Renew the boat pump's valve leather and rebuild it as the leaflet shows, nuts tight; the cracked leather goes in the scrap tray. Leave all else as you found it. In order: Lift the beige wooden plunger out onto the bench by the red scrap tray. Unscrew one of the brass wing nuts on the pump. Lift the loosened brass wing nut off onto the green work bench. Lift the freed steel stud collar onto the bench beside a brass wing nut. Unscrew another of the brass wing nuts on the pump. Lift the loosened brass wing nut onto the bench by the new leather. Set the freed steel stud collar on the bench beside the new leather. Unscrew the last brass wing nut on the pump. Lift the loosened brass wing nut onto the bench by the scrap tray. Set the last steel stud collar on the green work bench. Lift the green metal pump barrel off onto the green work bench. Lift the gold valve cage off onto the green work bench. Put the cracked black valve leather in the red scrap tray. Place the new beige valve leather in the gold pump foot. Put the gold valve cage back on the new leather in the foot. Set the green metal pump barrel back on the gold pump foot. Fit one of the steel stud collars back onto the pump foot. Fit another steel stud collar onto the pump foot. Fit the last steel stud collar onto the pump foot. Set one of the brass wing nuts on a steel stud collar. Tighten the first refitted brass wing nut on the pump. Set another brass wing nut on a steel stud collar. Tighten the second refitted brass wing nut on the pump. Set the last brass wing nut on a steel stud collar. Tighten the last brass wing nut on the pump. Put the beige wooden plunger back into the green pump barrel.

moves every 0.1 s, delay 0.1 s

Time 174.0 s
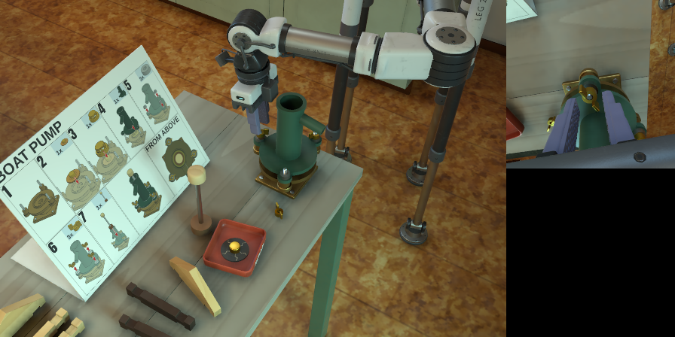C547 R507729494512599493549500587028e588671478

R502499515492504487500e467470508
R502500510495503491500e478481506
R501501504498501496500e491492503
Re497499501
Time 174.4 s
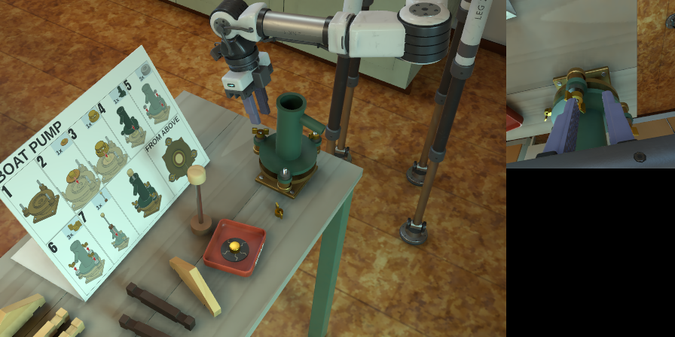C547 R507728500527595483554500584028e577661481

R500500500500500500472
hold
hold
hold
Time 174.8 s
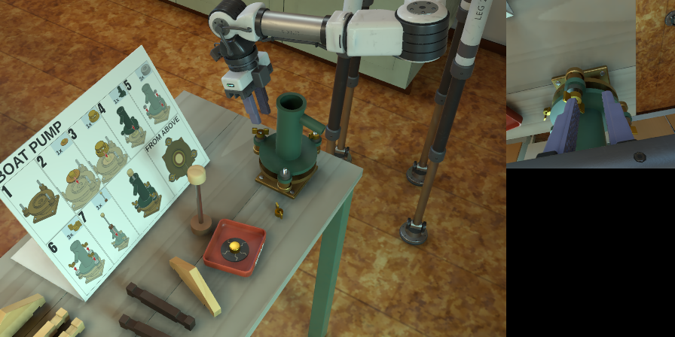C547 R507728500527595482554500584021e577660481

hold
hold
R500501500
R500510500
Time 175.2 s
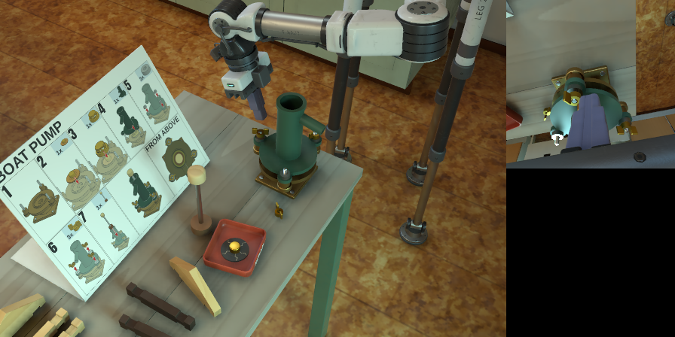C547 R507729500527595482554500584000e577660481

R501519499
R507516496
R513506492
R515500482
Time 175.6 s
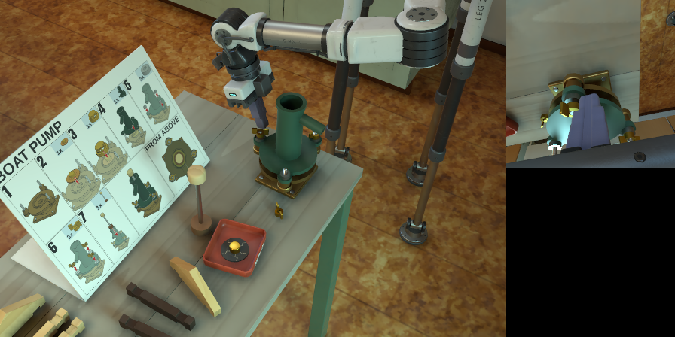C547 R509734499528595482554500584000e577663480

R510500473
R496501471
R481501474
R470501492
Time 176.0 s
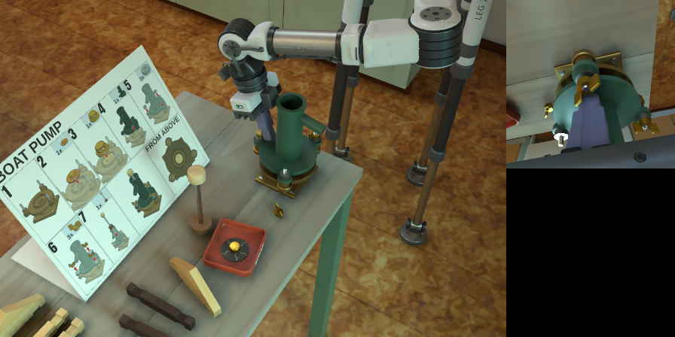C547 R511734489527595483554500584000e583662479

R468500509
R480500525
R497500532
R515501529
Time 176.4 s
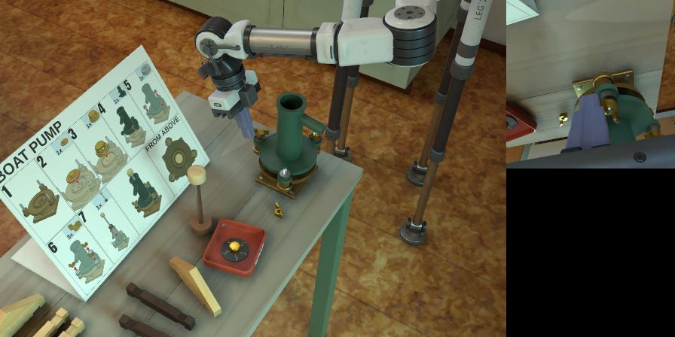C547 R501734494528594482554500584000e572663482

R526500519
R531500500
R528500482
R513501471
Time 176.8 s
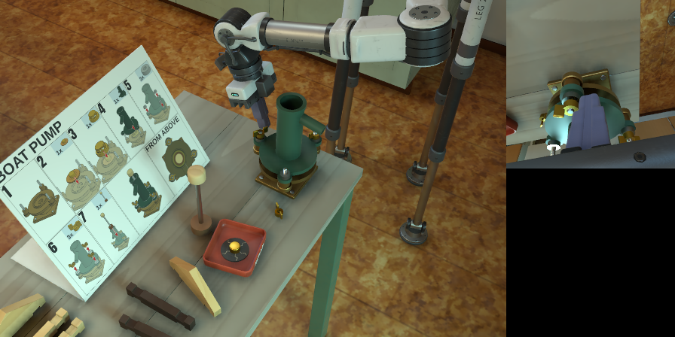C547 R511734498527595482554501584000e578662480

R494500468e503504499
R478500478
R470501491
R470501510
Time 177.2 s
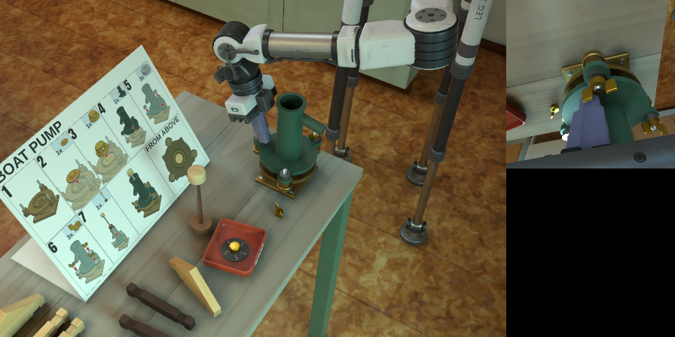C547 R508734488527595483554500584000e581663480

R477501524
R495500532
R514500530
R528500516
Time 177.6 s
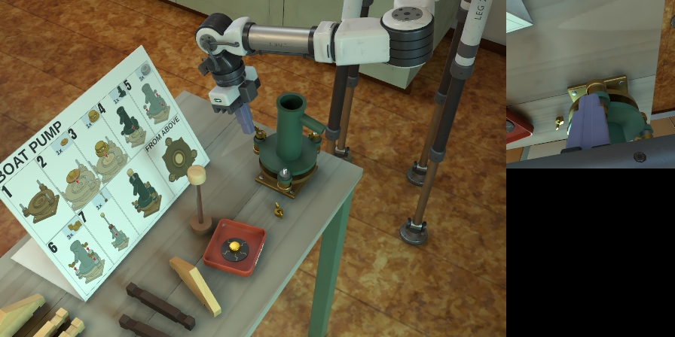C547 R502735497527594482554500584000e572664482

R532500498
R525500480
R513500470
R494500468
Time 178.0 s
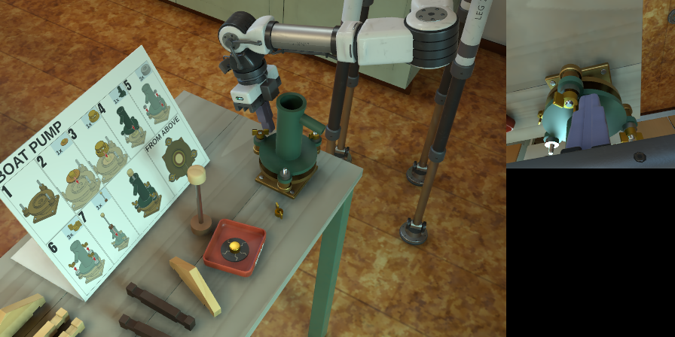C547 R512734495527595482554500584000e581663480

R480501474
R470501491
R469501510
R480500526
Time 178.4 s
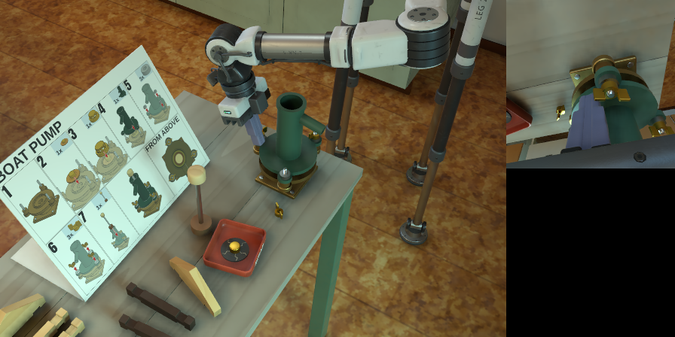C547 R504735488528595483554500584000e578663480

R497500532
R516500528e507501498
R527500518e519502495
R531500499
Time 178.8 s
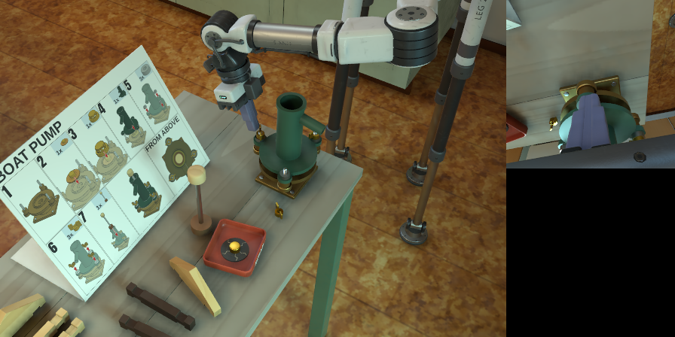C547 R505735499527595482554500584000e573663481

R527500482
R512500471
R494501468
R478501479
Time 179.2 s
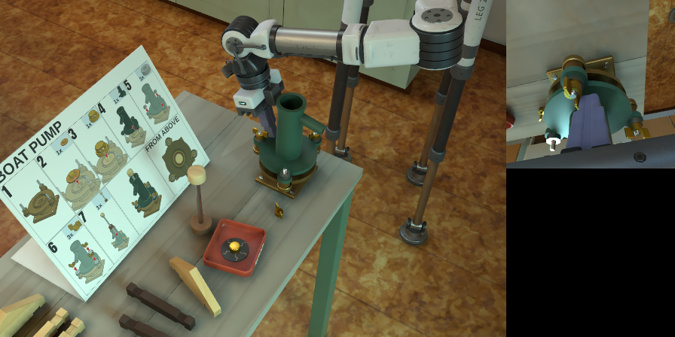C547 R512735492527595483554500584000e584663479

R470501493
R472500506
R479500513
R491500515
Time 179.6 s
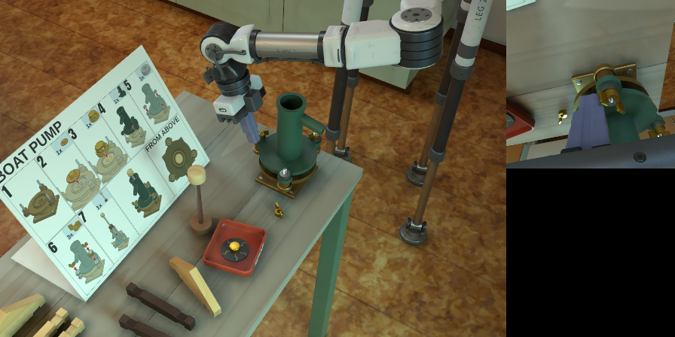C547 R502735490528595483554500584000e575664481

R500500515
R504500517
R506500519
R505500516
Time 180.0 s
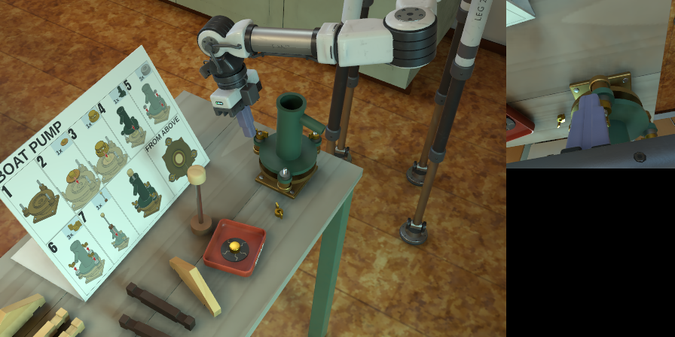C547 R502735494527594481554502584000e573664482

hold
hold
R502500505
R500497498
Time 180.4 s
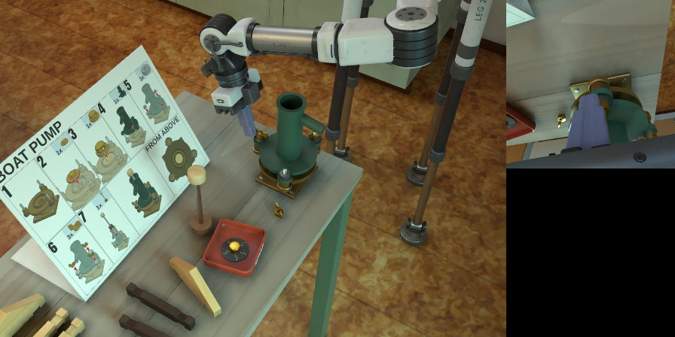C547 R502735494526594479554503584000e573663481

R499488497
R499476498e500482502
R500469496500495501500e502472503
R499469493499491502534e505474503
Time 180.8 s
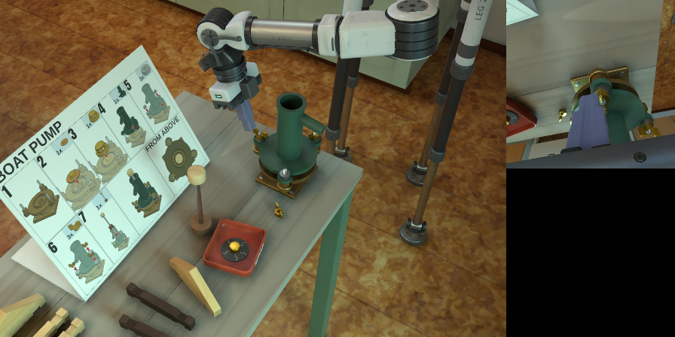C547 R501729493527595482554501584000e573660482

R498480489499487504500
R498494486499484505500
R498505480498476507500
R498511475497467508500
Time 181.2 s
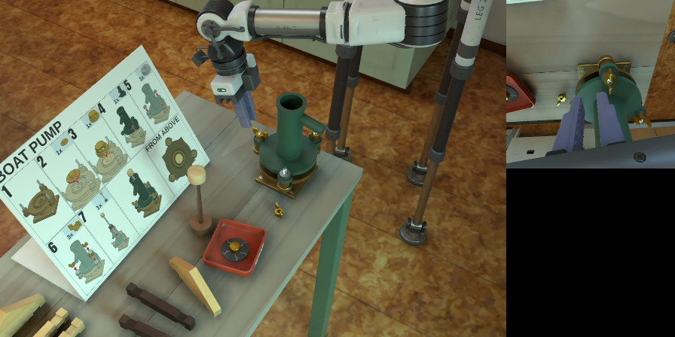C547 R501722488524596486535505593023e575654482

R501515468497458510500
R504517465497451511500
R509518464498448510500
R513518466499447509500
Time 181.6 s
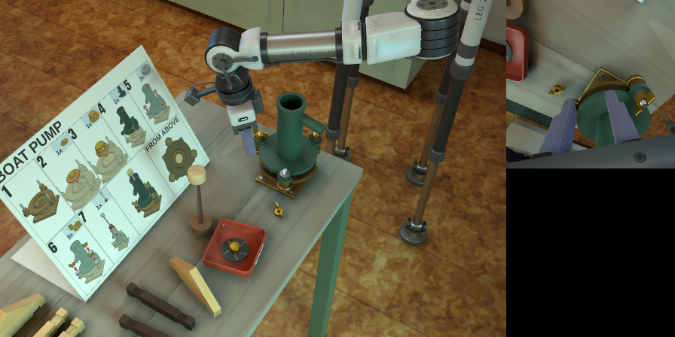C547 R501728475517598495472509596034e581658480

R519518468500447507500
R522516471501448506500
R522514477502456504500
R519511483503466503500
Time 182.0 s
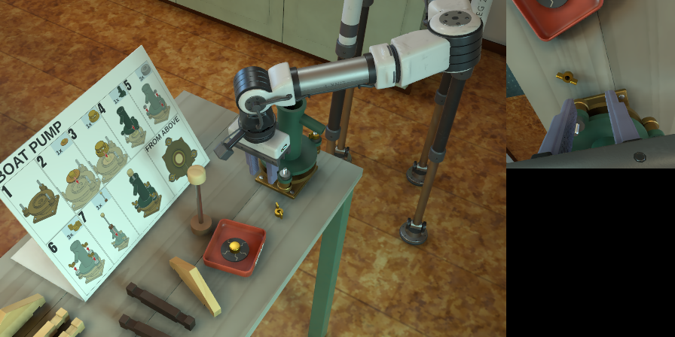C547 R509735462507600506414503551034e591663478

R515513488502474501500
R513516491502480501500
R509523495501487500500
R505527497501492500500
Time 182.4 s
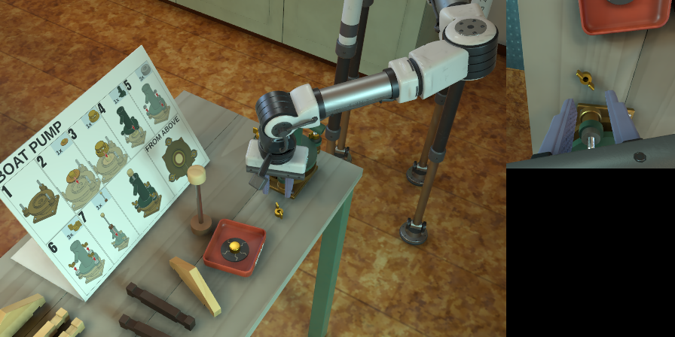C547 R515741457502599511402500518034e599667478

R502520499
hold
hold
hold
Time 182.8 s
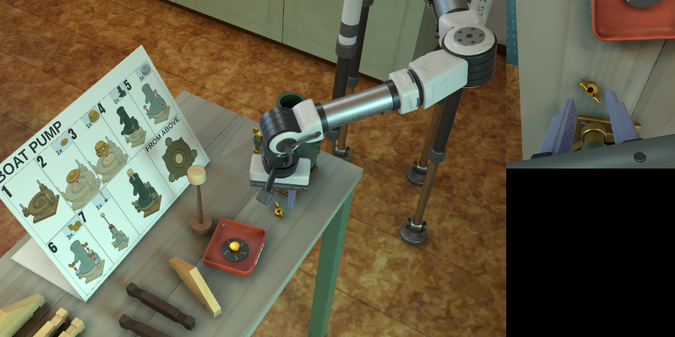C547 R516748457502599512401500513034e600671478

R500509499
R500518499
R500521500
R499516501
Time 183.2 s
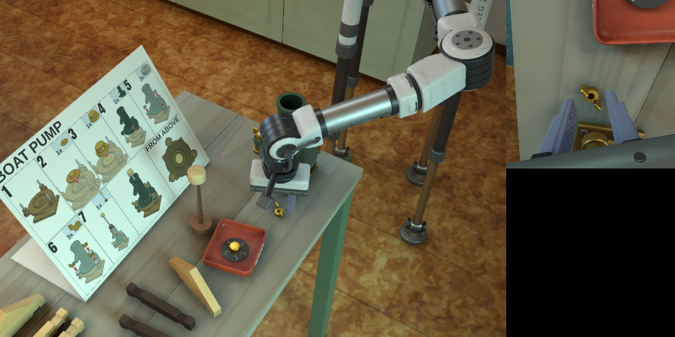C547 R516752456502599512401500513034e599673478

R499509501
R500503500
hold
R500500500500500500466
hold
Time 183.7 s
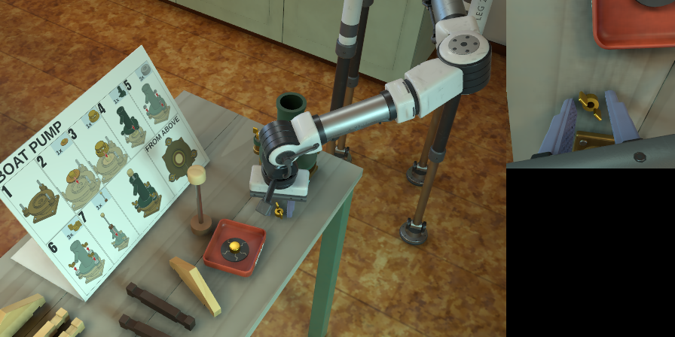C547 R516756457502599512401500513034e599675478

hold
hold
hold
hold
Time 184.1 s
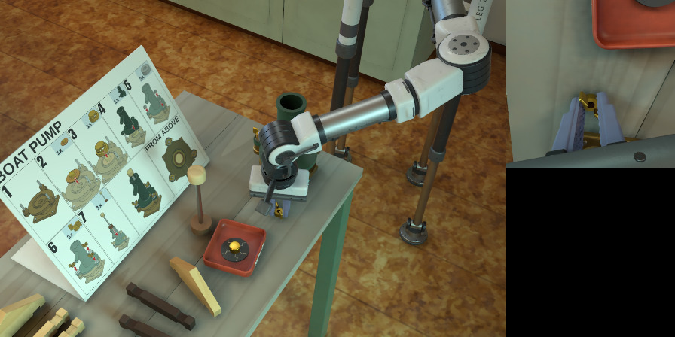C547 R516756457502599512401500513016e598675478

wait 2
R500485500
R501468500
R501448503
R502439508500499500500
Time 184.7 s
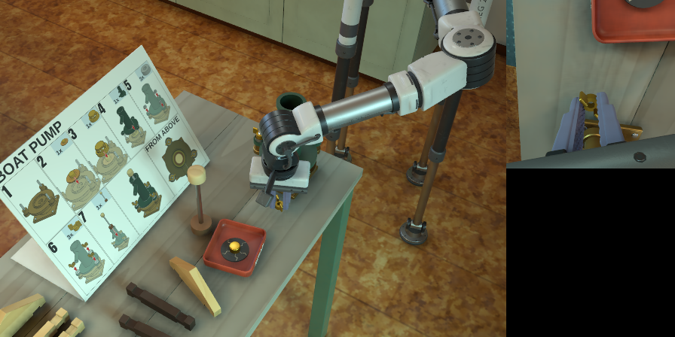C547 R516747457502599512401500513016e599672478

R504442517500498500500e516472503
R507457524501497500500
R507484522501497500500
R504507515
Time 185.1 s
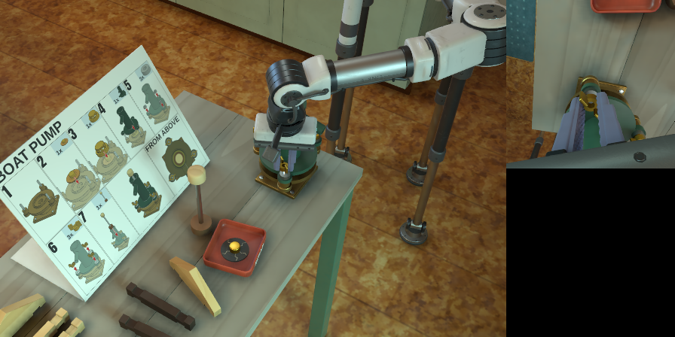C547 R518726464501599511401500510016e605661479

R502513508
hold
hold
hold
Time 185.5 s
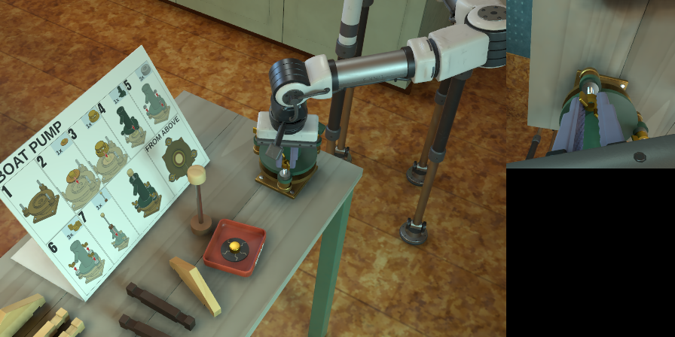C547 R519729467501599512400500509016e607661479

hold
R500501500
R500503500
R500505500
R500506500
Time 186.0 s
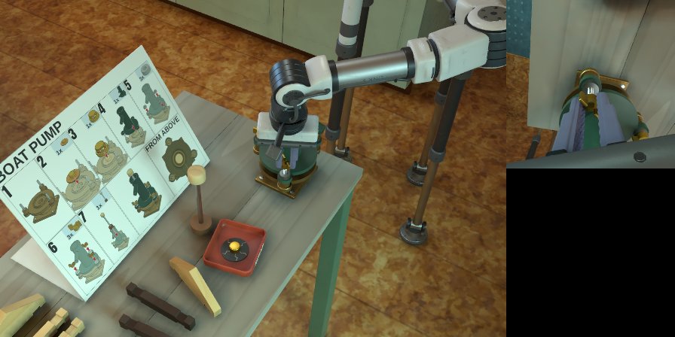C547 R519730467501599512400500509016e607661479

R500506500
R500506500
R500506500
R500506500
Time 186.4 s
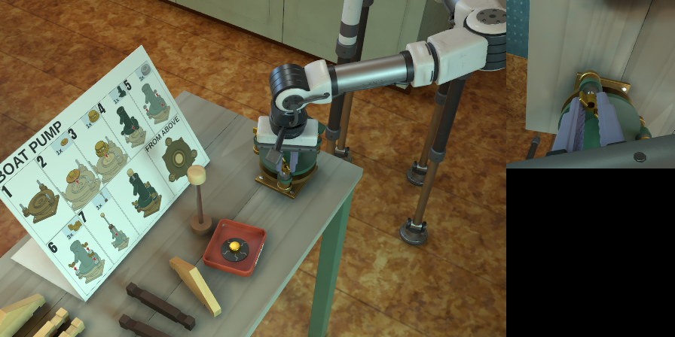C547 R519733467501599512400500509016e607663479

R500505500
R500502501
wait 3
R500500501500500500512
hold
hold
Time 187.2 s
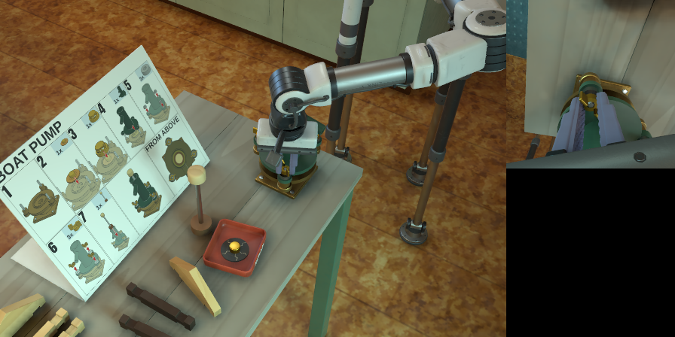C547 R519734467501599512400500509016e607663479

hold
hold
hold
R500498500
R500491500
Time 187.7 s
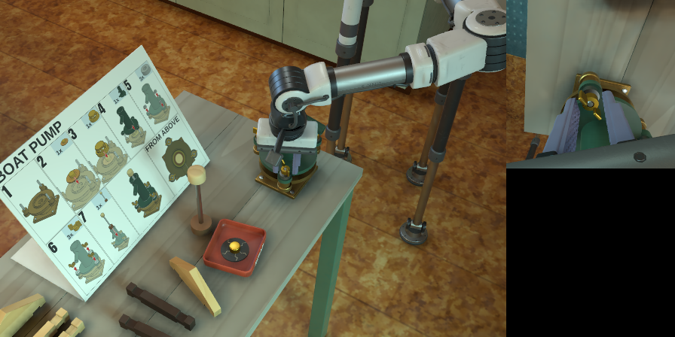C547 R519734467501599512400500509028e607663479

R499484500501500500500
R496485498505501499500
R491490497509502499500
R486497496513502498500
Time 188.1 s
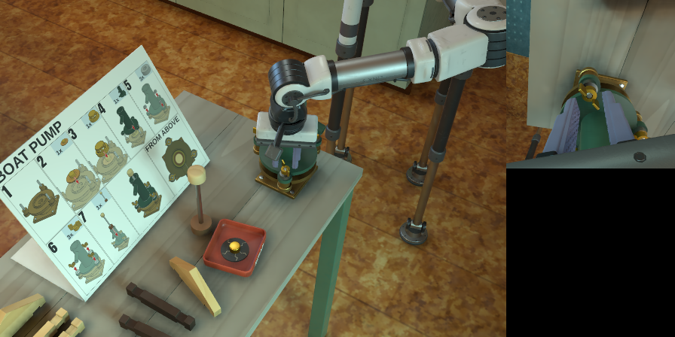C547 R518729467501599514400500510028e606661479

R485500495515502498500
R490501497511502499500
hold
hold
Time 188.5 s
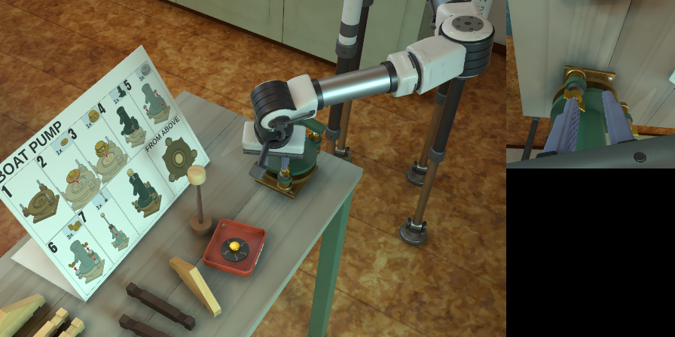C547 R513728465504595532401500513028e596666478

R500500500499500500472
hold
hold
hold
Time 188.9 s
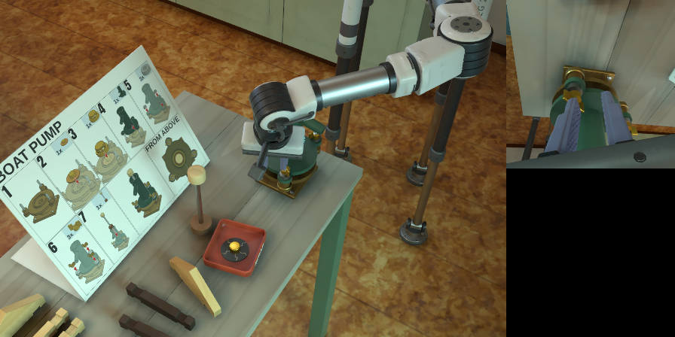C547 R513728465504595532401500513018e596666478

hold
hold
R500501500
R500510500
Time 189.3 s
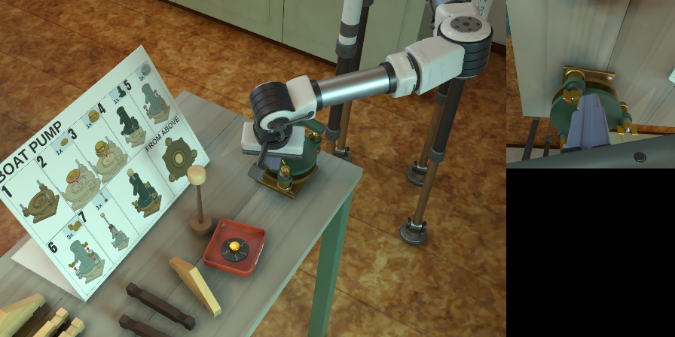C547 R513728465504595532401500513000e596666478

R500519501
R500516508
R502506516
R511500521
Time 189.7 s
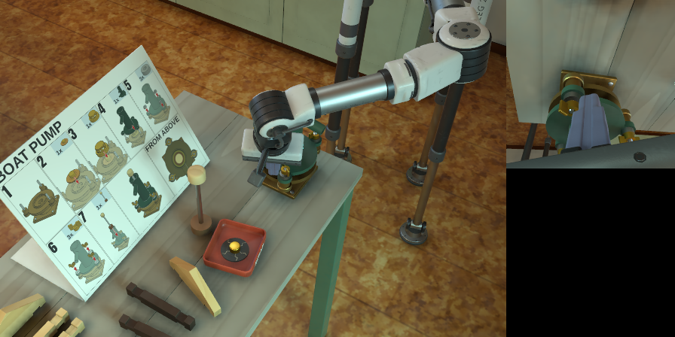C547 R513734467504595532401500513000e596669478

R521500519
R529500507
R530500493
R520500477
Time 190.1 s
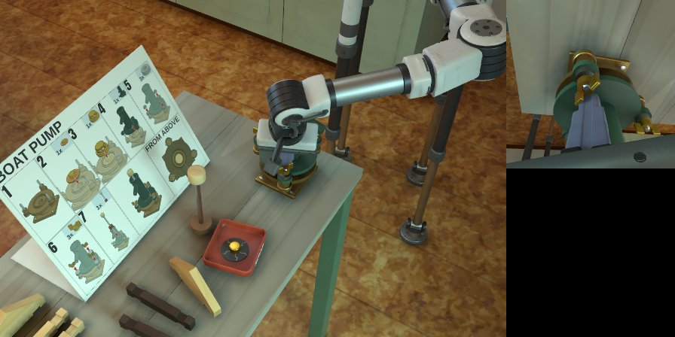C547 R522734473504595531401500513000e605668478

R504501467
R485501472
R472501485
R468500503
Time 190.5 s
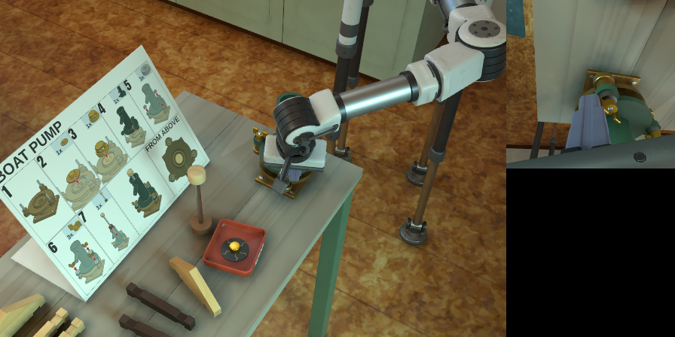C547 R521734462504595532401500513000e604668478

R472500517
R486500528
R502500534
R521500523
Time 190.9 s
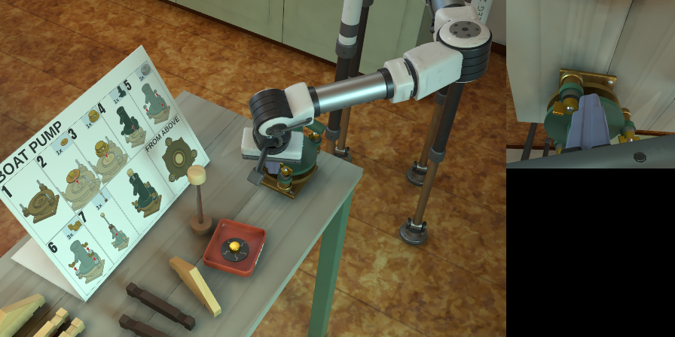C547 R513734469505595532401500513000e596668478

R532500507
R530501488
R520501475
R503501468
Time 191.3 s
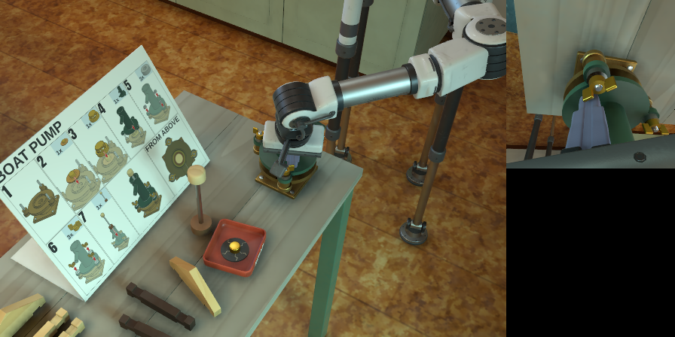C547 R524734470504595532401500513000e607667479

R488501469
R474501484
R467500501
R474500519
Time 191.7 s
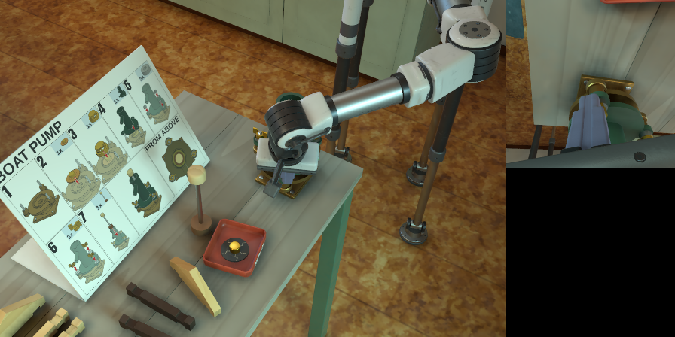C547 R518734461504595532401500513000e600668478

R488500530
R508500530e519501500
R521500523
R531500507
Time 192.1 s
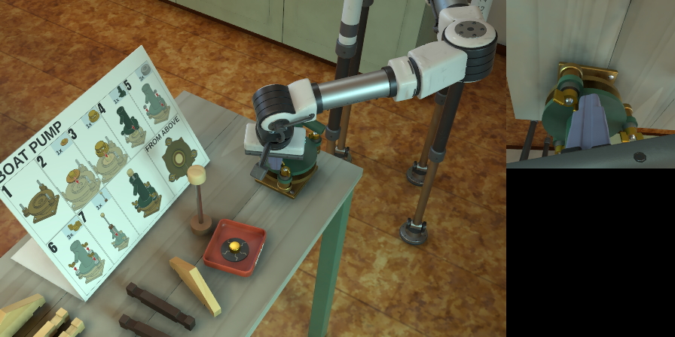C547 R515734472504595531401500513000e599668478

R531500492501500500500
R521500476
R504501467
R485501472
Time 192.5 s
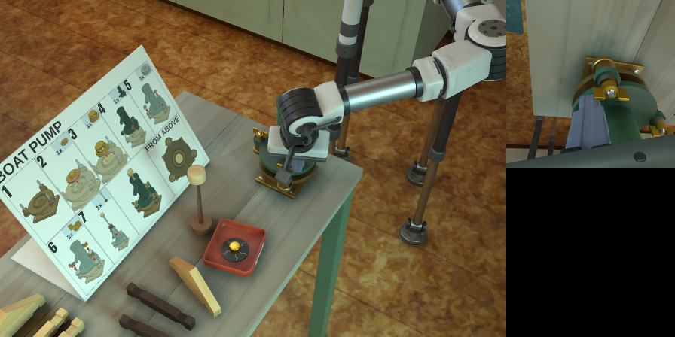C547 R525734467504595532401500513000e609668479

R472501486
R468500504
R472500518
R487500529
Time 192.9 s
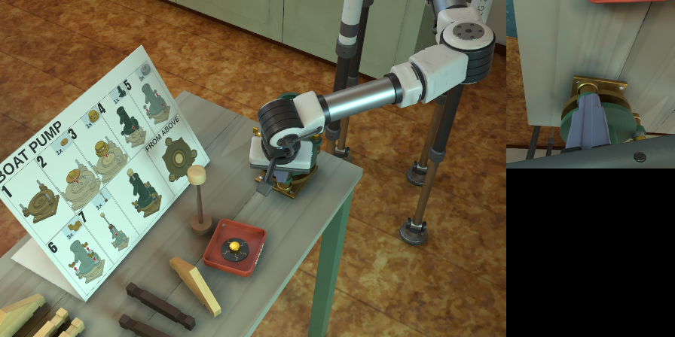C547 R515734463504594532401500513000e598669478

R503500533
R521500523
R531500507
R528500488
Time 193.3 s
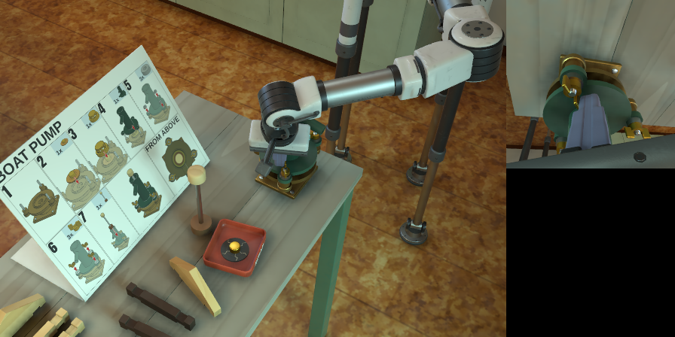C547 R518734473504595532401500513000e601668478

R519500475
R506501472
R498501476
R490501485
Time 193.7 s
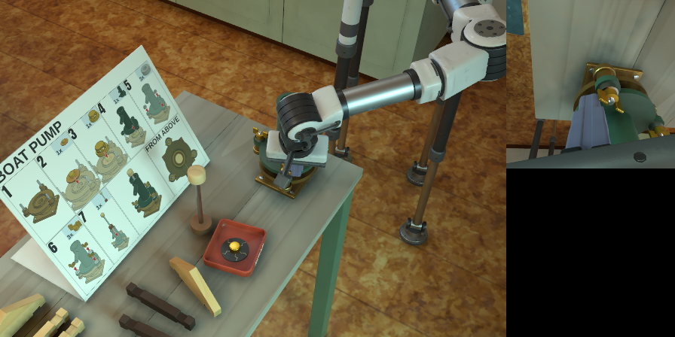C547 R524735465504595532401500513000e607668478

R486500493
R484500497
R482500498
R484500498
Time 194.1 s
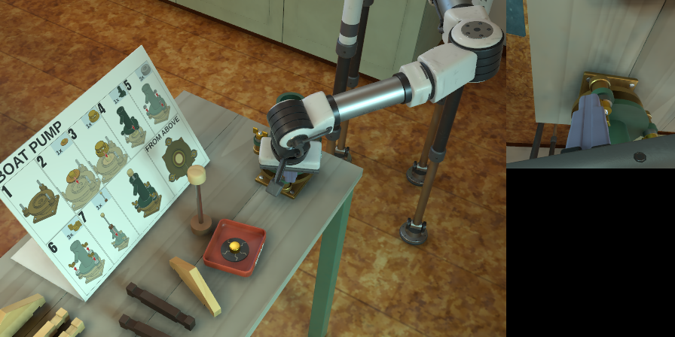C547 R521735462506594533401501514000e601669478

hold
R486500498
hold
hold
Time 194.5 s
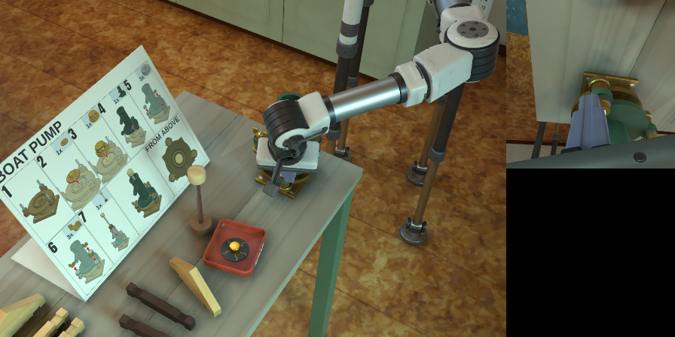C547 R521735462508594533401503515000e599669478

R495499499
R502497501
R503488501
R500476501
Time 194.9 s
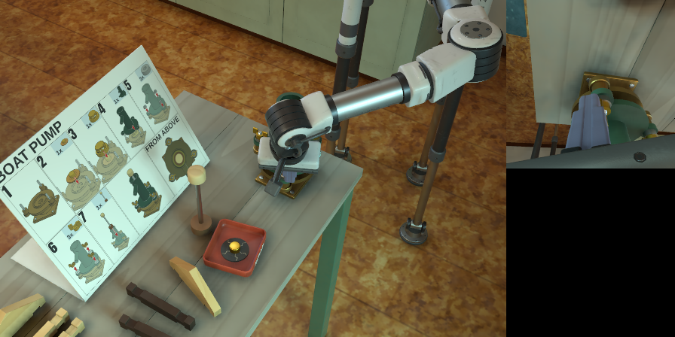C547 R521734462506594533401501514000e601668478

R495463499499499501500
R488457497497499501500
R473457492494500501500
R457461486491500501540
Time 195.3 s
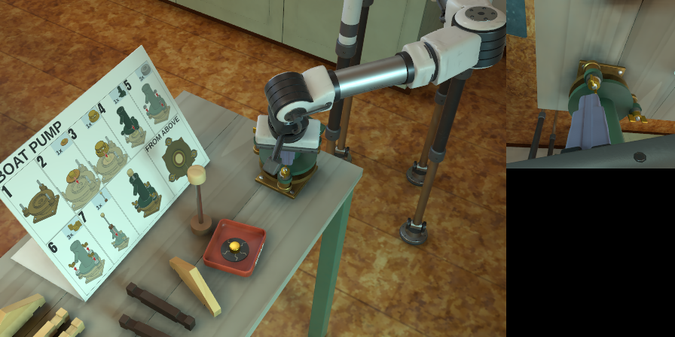C547 R518719462504595530401500513000e601661478

R444472482489500501540
R439484481487500502540
R437493480486500502540
R439498480487500502540
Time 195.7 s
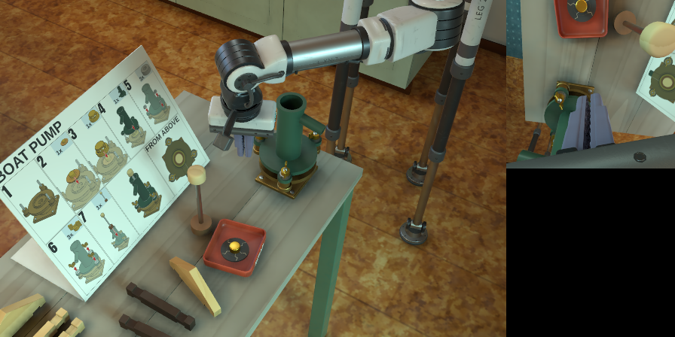C547 R495709454502599514401500513010e581654481

R449500483489500502538
R463501488491500501500
R481500493
hold
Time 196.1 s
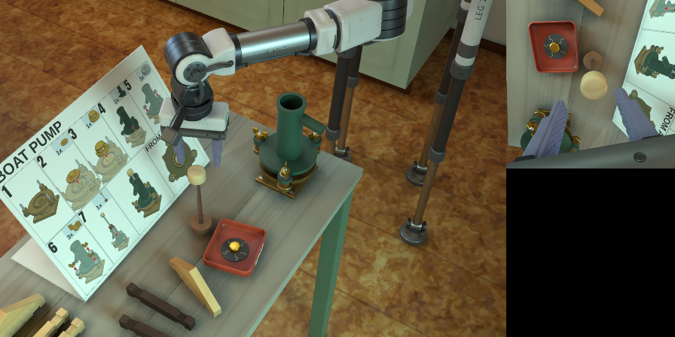C547 R476708449500600501401500513055e559655488

hold
hold
R499513499
R499524498
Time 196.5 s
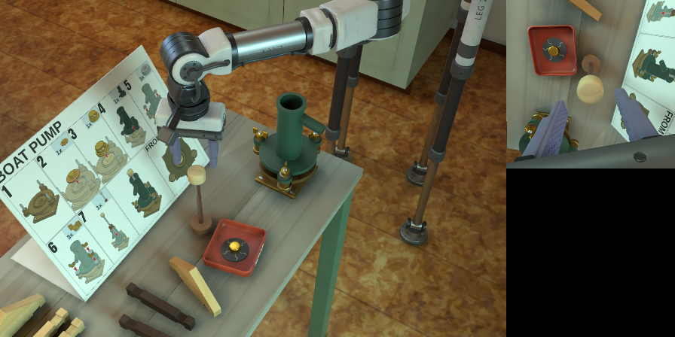C547 R476708448500600500401500513055e557655489

R500527499
R500520499
R500511500
hold
